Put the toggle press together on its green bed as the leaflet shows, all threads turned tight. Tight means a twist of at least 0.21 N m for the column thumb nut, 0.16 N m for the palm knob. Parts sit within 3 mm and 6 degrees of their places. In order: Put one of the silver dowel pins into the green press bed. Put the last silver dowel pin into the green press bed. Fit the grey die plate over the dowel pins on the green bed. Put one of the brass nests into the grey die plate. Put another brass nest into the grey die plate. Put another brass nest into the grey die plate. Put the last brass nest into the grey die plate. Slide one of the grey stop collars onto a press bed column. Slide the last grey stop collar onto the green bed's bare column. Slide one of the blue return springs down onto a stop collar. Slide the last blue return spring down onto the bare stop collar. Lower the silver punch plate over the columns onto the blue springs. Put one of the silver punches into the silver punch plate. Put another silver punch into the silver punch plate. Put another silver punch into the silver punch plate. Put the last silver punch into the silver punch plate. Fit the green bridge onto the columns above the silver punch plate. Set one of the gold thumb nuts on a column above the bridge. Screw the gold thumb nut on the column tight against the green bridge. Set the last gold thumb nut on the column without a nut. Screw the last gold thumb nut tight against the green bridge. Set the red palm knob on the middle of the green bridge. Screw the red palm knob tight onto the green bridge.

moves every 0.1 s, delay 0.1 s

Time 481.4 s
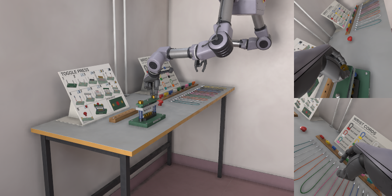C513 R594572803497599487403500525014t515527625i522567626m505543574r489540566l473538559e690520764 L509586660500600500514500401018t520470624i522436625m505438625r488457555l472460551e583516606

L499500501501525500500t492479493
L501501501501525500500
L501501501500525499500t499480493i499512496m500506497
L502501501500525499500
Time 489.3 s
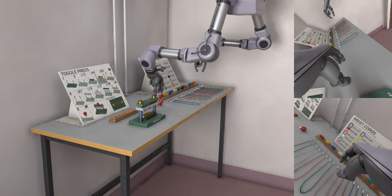C513 R594572803497599487403500525014t515527625i522567626m505543574r489540566l473538559e690520764 L515588689501600500461500408053t515487624i524419625m505419625r489460566l473463559e575527639

L505522552500484501500
L505521552500484501500
L504521552500485501500
L505521551500486501500
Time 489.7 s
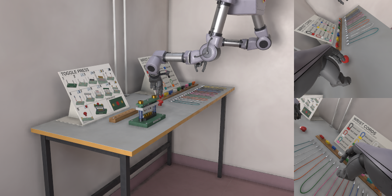C513 R594572803497599487403500525014t515527625i522567626m505543574r489540566l473538559e690520764 L517597709501600500481500402053t515487624i524419625m505419625r489460566l473463559e581529658

L503517542500489501500
L503513533500492501500
L502507517500496501500
L501503505
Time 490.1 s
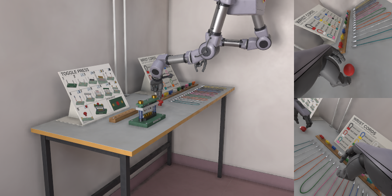C513 R594572804497599487403500525014t515527625i522567626m505543574r489540566l473538559e690520764 L519604728500600500499500400053t515487624i524419625m505419625r489460566l473463559e583527672

hold
hold
L501507500
L502513499
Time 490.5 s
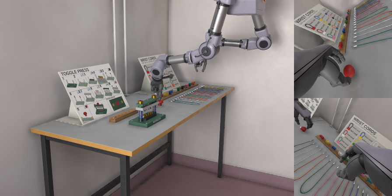C513 R594572803497599487403500525014t515527625i522567626m505543574r489540566l473538559e690520764 L519605729500600500499500400053t515487624i524419625m505419625r489460566l473463559e583526673

L502514499
L502511500
L501508500
L500504500
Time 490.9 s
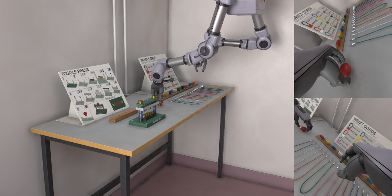C513 R594572803497599487403500525014t515527625i522567626m505543574r489540566l473538559e690520764 L520611729500600500499500400053t515487624i524419625m505419625r489460566l473463559e582526674

hold
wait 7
L500501500t500496500i500504500m500503500
Lt500495500i500505500m500505500
Lt500495500m500505500
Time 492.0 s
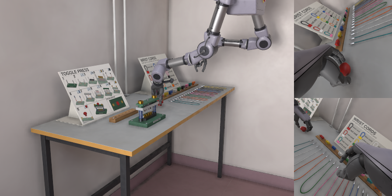C513 R594572803497599487403500525014t515527625i522567626m505543574r489540566l473538559e690520764 L520611729500600500499500400050t515486624i523421625m505420625r489460566l473463559e581526674

L500500500t500496500i500505500m500505500
Lt500496500i500505500m500505500
Lt500496500m500505500
Lt500496500i500504500m500505500
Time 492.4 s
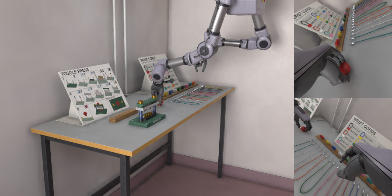C513 R594572803497599487403500525014t515527625i522567626m505543574r489540566l473538559e690520764 L520611729500600500499500400039t515481624i523427625m505427625r489460566l473463559e581526674

Lt500499500i500500501m500501500
Lt501493499i500503500m500502499r500500499l500500499
Lt501486497i500506498m500505498r500500497l500500497
Lt501482496i499508497m500508497
Li499508498r500500497
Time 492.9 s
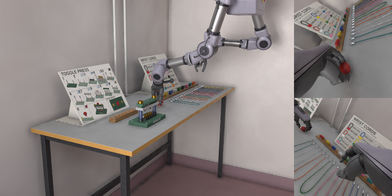C513 R594572803497599487403500525014t515527625i522567626m505543574r489540566l473538559e690520764 L520611729500600500499500400036t515479624i523428626m505428625r489460565l473463558e581526674

Li499509499m500509498r500500497l500500498
Ll500500498
Lr500500497l500500498
Lt502483496i499509498r500499497l500499498
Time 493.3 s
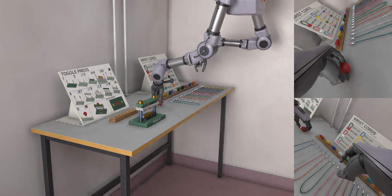C513 R594572803497599487403500525014t515527625i522567626m505543574r489540566l473538559e690520764 L520611729500600500499500400035t515479624i523429625m505429625r489460561l473463555e581526674

hold
Lr500499498l500499498
hold
Lr500499498l500499498
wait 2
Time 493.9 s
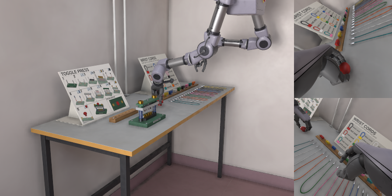C513 R594572803497599487403500525014t515527625i522567626m505543574r489540566l473538559e690520764 L520611729500600500499500400035t515479624i523429625m505429625r488458556l473461552e581526674

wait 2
L500498500
L500495500
L500493500
L501491498500499500500
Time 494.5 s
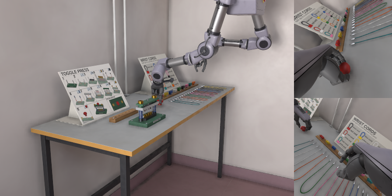C513 R594572803497599487403500525014t515527625i522567626m505543574r489540566l473538559e690520764 L520610729500600500499500400035t515479624i523429625m505429625r488458556l472461551e582526674

L505488488500494500500
L511485477500488500500
L515485468500484500500
L516486464500482500500
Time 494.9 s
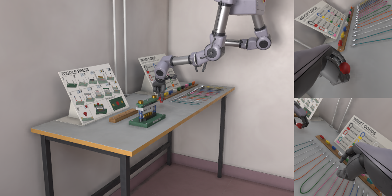C513 R594572803497599487403500525014t515527625i522567626m505543574r489540566l473538559e690520764 L523604722500600500511500401035t515479624i523429625m505429625r488458556l472461551e590528669

L516487463500480500500
L518488462500480500500
L516491466500483500500
L513492471500487500500
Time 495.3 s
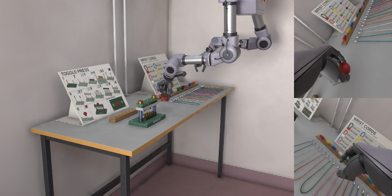C513 R594572803497599487403500525014t515527625i522567626m505543574r489540566l473538559e690520765 L530599706500600500538500407035t515479624i523429625m505429625r488458556l472461551e607530657

L507495483500493500500
hold
L500500500
hold
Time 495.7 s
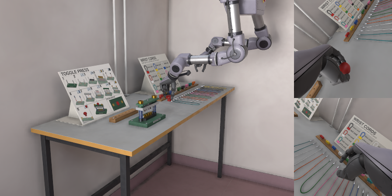C513 R594572803497599487403500525014t515527625i522567626m505543574r489540566l473538559e690520764 L533597700500600500546500411035t515479624i523429625m505429625r488458556l472461551e615529651

hold
hold
B497503500
B490512500
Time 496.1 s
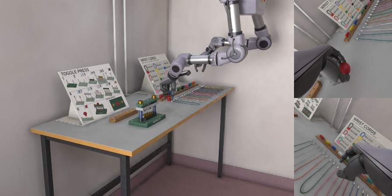C513 R594572803497599487403500525014t515527625i522567626m505543574r489540566l473538559e690520764 L533597700500600500546500411035t515479624i523429625m505429625r488458556l472461551e615529651

B481524500
B472535500
B466541500
B463545501
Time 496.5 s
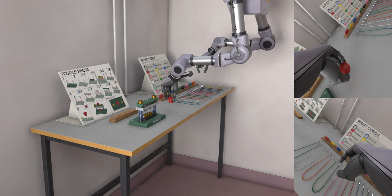C513 R597572790497599487403500525014t515527625i522567626m505543574r489540566l473538559e692520753 L535597687500600500546500411035t515479624i523429625m505429625r488458556l472461551e617529640

B465542501
B471536500
B479527500
B488515500
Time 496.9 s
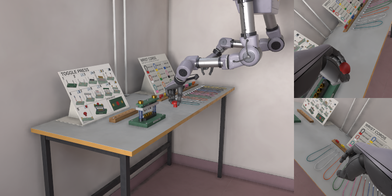C513 R600573767497599487403500525014t515527625i522567626m505543574r489540566l473538559e695520731 L539597664500600500546500411035t515479624i523429625m505429625r488458556l472461551e621529617

hold
hold
hold
hold
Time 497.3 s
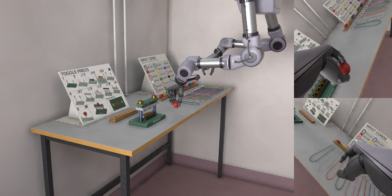C513 R601572765497599487403500525014t515527625i522567626m505543574r489540566l473538559e696520726 L539597662500600500546500411035t515479624i523429625m505429625r488458556l472461551e621529612

hold
hold
hold
hold
L497486499500494500500
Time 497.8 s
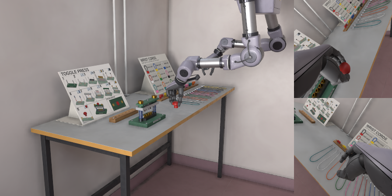C513 R601572765497599487403500525014t515527625i522567626m505543574r489540566l473538559e696520726 L539597662500600500546500411035t515479624i523429625m505429625r488458556l472461551e621529613

L494473497500488500500
L488468494500484500500
L481471492500482500500
L474474490500481500500
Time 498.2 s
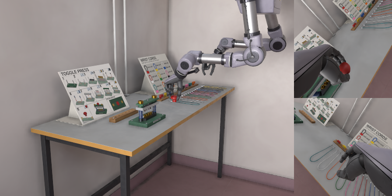C513 R601572765497599487403500525014t515527625i522567626m505543574r489540566l473538559e696520726 L536587660500600500561500421035t515479624i523429625m505429625r488458556l472461551e624528614

L472480489500481500500
L471486487499481500500
L470489487499481501500
L468491487499481501500
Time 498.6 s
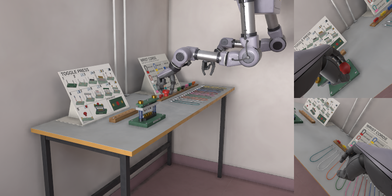C513 R601572765497599487403500525014t515527625i522567626m505543574r489540566l473538559e696520726 L524579655500600500581500441035t515479624i523429625m505429625r488458556l472461551e619529614

L467492487500481501500
L466493485500481501500
L466495485500481500500
L469500486499483500500
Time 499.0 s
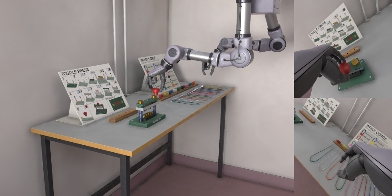C513 R601572765497599487403500525014t515527625i522567626m505543574r489540566l473538559e696520726 L511576650499600500593501463035t515479624i523429625m505429625r488458556l472461551e610530613

L474505489499487501500
L485509494499492501500
L495509498
L501507500500500500500
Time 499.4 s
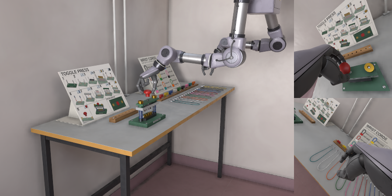C513 R601572765497599487403500525014t515527625i522567626m505543574r489540566l473538559e696520726 L500578645499600499598501482035t515479624i523429625m505429625r488458556l472461551e600530612

L501504500
hold
hold
hold
hold
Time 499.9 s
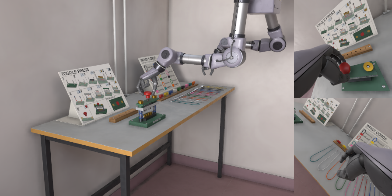C513 R601572765497599487403500525014t515527625i522567626m505543574r489540566l473538559e696520726 L500579645499600499598500482035t515479624i523429625m505429625r488458556l472461551e600530612

hold
hold
hold
L500500501
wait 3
Lt501484497m500509497r500499500l500499499
hold
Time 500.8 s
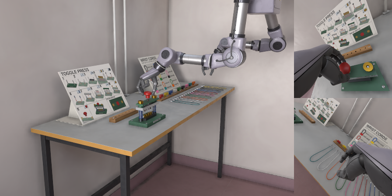C513 R601572765497599487403500525014t515527625i522567626m505543574r489540566l473538559e696520726 L501579646499600499598500482035t515479624i523429625m505429625r488458556l472461551e601530613

hold
L500501500
L501502500
L500503500
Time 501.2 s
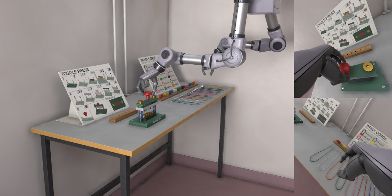C513 R601572765497599487403500525014t515527625i522567626m505543574r489540566l473538559e696520726 L501580646499600499598501482035t515479624i523429625m505429625r488457556l472460550e601530613

L499504500
L499504500
L500504500
L501504500
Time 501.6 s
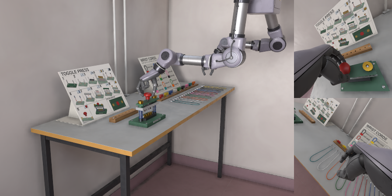C513 R601572765497599487403500525014t515527625i522567626m505543574r489540566l473538559e696520726 L500581646499600499598500482035t515479624i523429625m505429625r488457556l472460550e600530613

L500503500
L500502500
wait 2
L501501500500510500500
L501501500500522500500
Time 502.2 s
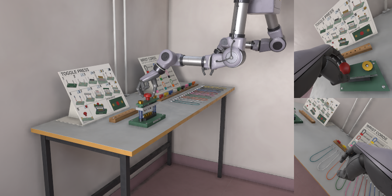C513 R601572765497599487403500525014t515527625i522567626m505543574r489540566l473538559e696520726 L500582646499600499598501482035t515479624i523429625m505429625r488457556l472460550e600530613

L500502500500537500500
L500502500500550500500
L501501499500557499500
L501501499501559499500
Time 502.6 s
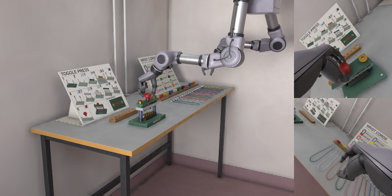C513 R601572765497599487403500525014t515527625i522567626m505543574r489540566l473538559e696520726 L500582646499600499578500437035t515479624i523430625m505430625r488457556l472460550e594529602

L500501499501558499500
L500501499501558499500
L500501500501558499500
L499501499501557499500
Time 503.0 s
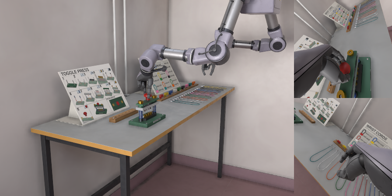C513 R601572765497599487403500525014t515527625i522567626m505543574r489540566l473538559e696520726 L501582646499600499503499400035t515479624i523429625m505430625r488457556l472460550e575524596

L499501500500558499500
L499501500500558500500
L499501500500557499500
L499501500499557499500
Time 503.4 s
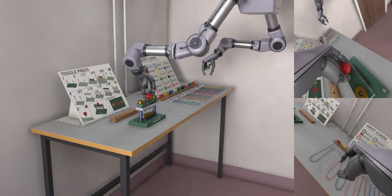C513 R601572765497599487403500525014t515527625i522567626m505543574r489540566l473538559e696520726 L500582645499600501427500431035t516479624i523429625m505429625r488457556l472460550e556516614

L499501501499559500500
L500500501499555500500
L500500501499535500500
L500500501498514500500
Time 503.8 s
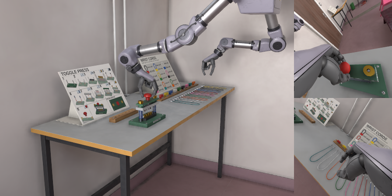C513 R601572765497599487403500525014t515527625i522567626m505543574r489540566l473538559e696520726 L500582645501600502400500506035t516478624i523428625m505429625r488457556l472460550e547505634

hold
hold
L501500501499498500500t500488498i500508498m500507498
L501499501499495501500t500496499i500503499m500502499
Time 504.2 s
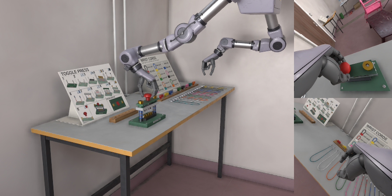C513 R601572765497599487403500525014t515527625i522567626m505543574r489540566l473538559e696520726 L500582645501600501402501518035t516478624i523428625m505429625r488457556l472460550e547504637

L501499501500488501500t500500499i500499500m500499500
L501500501500478500500t500501500
L500500501500463500500i500498500m500499500
L500500499500450500500m500498500
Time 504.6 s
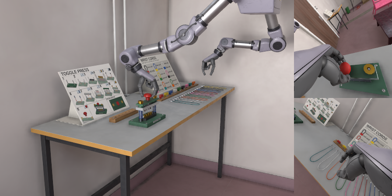C513 R601572765497599487403500525014t515527625i522567626m505543574r489540566l473538559e696520726 L501582646500600500400500500038t515481624i523427625m505428625r488457556l472460550e548506634

L501501498501444500500t501502500i500497500m500496500
L501500499501443500500t501505500i501495500m500494500r500501503l500501503
L501500500501443500500t500505500r500502506l501502505
L500500500501442500500t499503500r500503507l501502506
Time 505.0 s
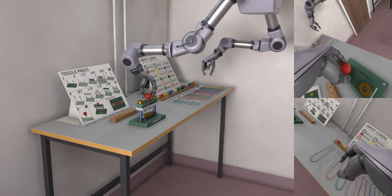C513 R601572765497599487403500525014t515527625i522567626m505543574r489540566l473538559e696520726 L500582646499600499428499431044t516483624i523424625m505424625r488457556l472460551e556516615

L500500500502444500500t499500500r500502506l500501505
L500500500502442501500r500501504l500501504
L501501500501443501500
L500501501501443501500
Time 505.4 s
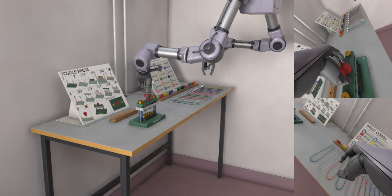C513 R601572765497599486403500525014t515527625i522567626m505543574r489540566l473538559e696520726 L500582646501600499504499400049t515485624i523421625m505421625r489460564l473462558e574523597

L499500501501444501500r500500501l500500501
L499499500500443501500
L500500499499443501500
L500500500499442501500
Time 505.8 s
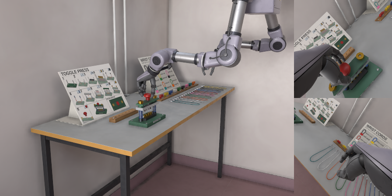C513 R601572765497599487403500525014t515527625i522567626m505543574r489540566l473538559e696520726 L500582646502600501576499436049t515485624i523421625m505421625r489460566l473463559e592529601

L500500500498442501500
L499500500498443501500
L499500500498443501500
L499500500498444501500
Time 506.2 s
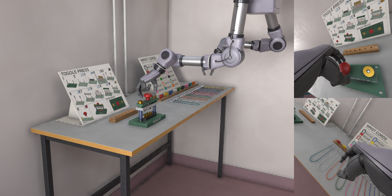C513 R601572765497599487403500525014t515527625i522567626m505543574r489540566l473538559e696520726 L500582646502600501599498515049t515485624i523421625m505421625r489460566l473463560e600530619

L499499500498443500500
L500499500498442500500
L500499500498443500500
L500499500498443499500
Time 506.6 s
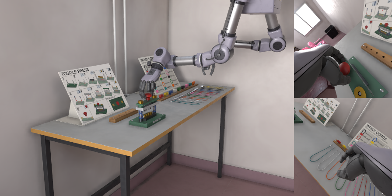C513 R601572765497599487403500525014t515527625i522567626m505543574r489540566l473538559e696520726 L500582646500600502555499583049t515485624i523421625m505421625r489460566l473463560e589526634

L500499499499443499500
L500498499499443499500
L500498499499444499500
L500498500499447499500
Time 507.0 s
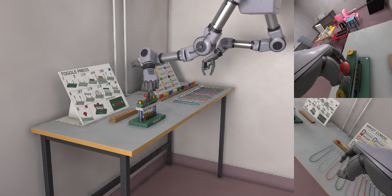C513 R601572765497599487403500525014t515527625i522567626m505543574r489540566l473538559e696520726 L500583645499600501475499597049t515485624i523421625m505421625r489460566l473463560e569517642

L500498499499465498500
hold
hold
hold
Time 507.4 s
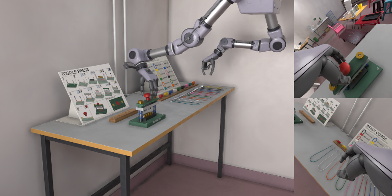C513 R601572765497599487403500525014t515527625i522567626m505543574r489540566l473538559e696520726 L500582645500600499431500572049t515485624i523421625m505421625r489460566l473463560e556509643

L499499500500501500500t500498500i500502500m500501500
L500500500500502500500t500495500i500505500m500505500
L501501500500502500500t500495500
L500500500500502500500t500495500i500505500m500505500
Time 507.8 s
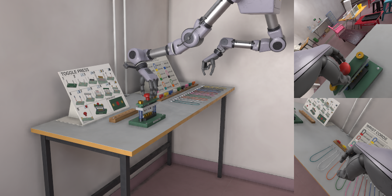C513 R601572765497599487403500525014t515527625i522567626m505543574r489540566l473538559e696520726 L500582645500600500432501573045t515483624i523423625m505423625r489460566l473463560e556509643

L500500500500503500500t500501500i500501500m500501500
L500500500500503500500t500496499i500501500m500501500l500500499
L500500500500503500500t501489498i500504499m500503499r500500497l500500498
L500500500500505500500t501483497i499507499m500507498l500500497
